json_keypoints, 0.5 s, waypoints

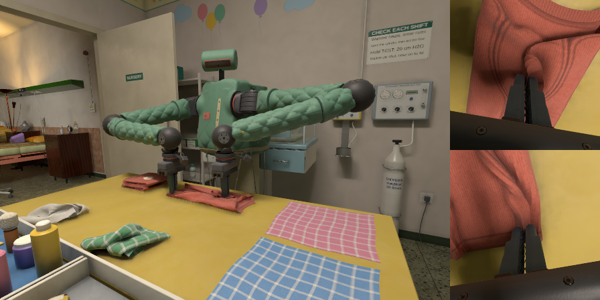R 626 221 845, 0 0 -100, 98 18 0, 4. L 547 432 854, -1 0 -100, 98 18 -1, 4. Base. Camera 1160 957 1143, -75 -64 -16, -65 76 -2
{"right": {"points": [625.5, 221.6, 965.4, 613.8, 219.2, 845.4, 637.5, 223.5, 845.5]}, "left": {"points": [547.9, 432.1, 974.1, 558.6, 434.4, 854.0, 535.3, 430.1, 854.2]}, "base": [0.0, 0.0, 0.000]}

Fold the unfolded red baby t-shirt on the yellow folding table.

{"right": {"points": [619.6, 220.3, 964.8, 600.1, 216.1, 844.8, 639.6, 223.3, 844.9]}, "left": {"points": [540.1, 430.0, 973.7, 561.8, 435.0, 853.7, 518.9, 427.1, 853.6]}}
